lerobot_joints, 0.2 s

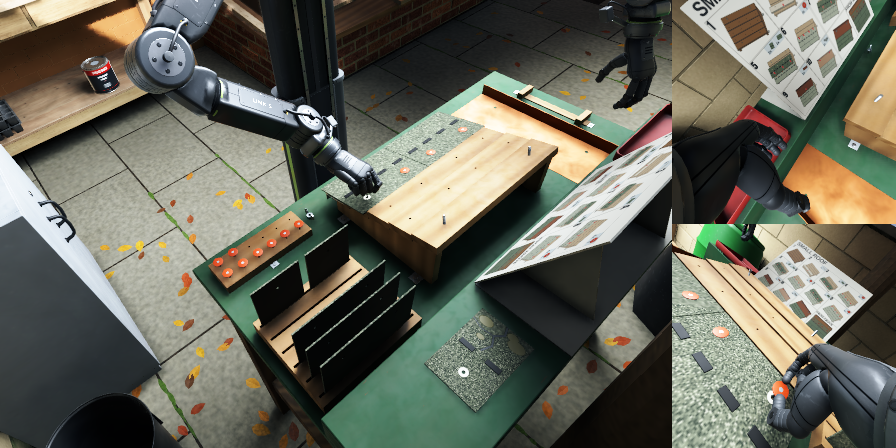R joints 40 65 -102 114 -33 -38 109, 375 -214 913, 18 14 -97, 94 28 22, 8, tips 15 24 90, 15 53 92, 5 38 55, -9 35 49, -18 34 44. L joints 55 33 -46 56 62 -74 -8, 616 280 1037, -34 0 -94, -88 34 32, 60, tips 12 -3 105, 18 -75 105, 3 -76 105, -10 -76 102, -23 -76 91. Torso joints 926. Base. Camera 892 -677 1625, -53 38 -76, 65 75 -8
{"right_j1.pos": 39.9, "right_j2.pos": 64.5, "right_j3.pos": -102.4, "right_j4.pos": 113.5, "right_j5.pos": -33.2, "right_j6.pos": -37.9, "right_j7.pos": 108.9, "right_grip.pos": 10, "right_thumb_x.pos": 14.9, "right_thumb_y.pos": 24.3, "right_thumb_z.pos": 90.2, "right_index_x.pos": 15.1, "right_index_y.pos": 52.9, "right_index_z.pos": 92.1, "right_middle_x.pos": 5.5, "right_middle_y.pos": 37.5, "right_middle_z.pos": 54.9, "right_ring_x.pos": -8.7, "right_ring_y.pos": 34.5, "right_ring_z.pos": 49.2, "right_little_x.pos": -18.1, "right_little_y.pos": 34.1, "right_little_z.pos": 44.3, "left_j1.pos": 54.6, "left_j2.pos": 32.9, "left_j3.pos": -45.7, "left_j4.pos": 56.3, "left_j5.pos": 62.3, "left_j6.pos": -73.6, "left_j7.pos": -7.6, "left_grip.pos": 75, "left_thumb_x.pos": 12.4, "left_thumb_y.pos": -2.8, "left_thumb_z.pos": 104.8, "left_index_x.pos": 17.7, "left_index_y.pos": -75.3, "left_index_z.pos": 105.3, "left_middle_x.pos": 3.5, "left_middle_y.pos": -75.7, "left_middle_z.pos": 105.1, "left_ring_x.pos": -10.4, "left_ring_y.pos": -76.4, "left_ring_z.pos": 102.1, "left_little_x.pos": -22.8, "left_little_y.pos": -76.5, "left_little_z.pos": 91.2, "t1.pos": 925.9, "forward.pos": 0.0, "left.pos": 0.0, "turn_left.pos": 0.0}

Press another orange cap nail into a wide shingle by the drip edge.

{"right_j1.pos": 40.0, "right_j2.pos": 61.6, "right_j3.pos": -103.3, "right_j4.pos": 111.9, "right_j5.pos": -30.6, "right_j6.pos": -42.4, "right_j7.pos": 104.9, "right_grip.pos": 0, "right_thumb_x.pos": 15.0, "right_thumb_y.pos": 27.3, "right_thumb_z.pos": 88.5, "right_index_x.pos": 15.8, "right_index_y.pos": 48.6, "right_index_z.pos": 90.3, "right_middle_x.pos": 5.5, "right_middle_y.pos": 36.5, "right_middle_z.pos": 56.9, "right_ring_x.pos": -8.7, "right_ring_y.pos": 34.6, "right_ring_z.pos": 50.7, "right_little_x.pos": -18.1, "right_little_y.pos": 34.1, "right_little_z.pos": 45.8, "left_j1.pos": 54.7, "left_j2.pos": 32.7, "left_j3.pos": -45.8, "left_j4.pos": 56.0, "left_j5.pos": 62.3, "left_j6.pos": -73.6, "left_j7.pos": -7.8, "left_grip.pos": 74, "left_thumb_x.pos": 12.6, "left_thumb_y.pos": -3.5, "left_thumb_z.pos": 104.7, "left_index_x.pos": 17.7, "left_index_y.pos": -75.5, "left_index_z.pos": 105.3, "left_middle_x.pos": 3.5, "left_middle_y.pos": -75.8, "left_middle_z.pos": 105.2, "left_ring_x.pos": -10.4, "left_ring_y.pos": -76.2, "left_ring_z.pos": 102.1, "left_little_x.pos": -23.1, "left_little_y.pos": -77.9, "left_little_z.pos": 91.3, "t1.pos": 925.8, "forward.pos": 0.0, "left.pos": -0.1, "turn_left.pos": 0.0}
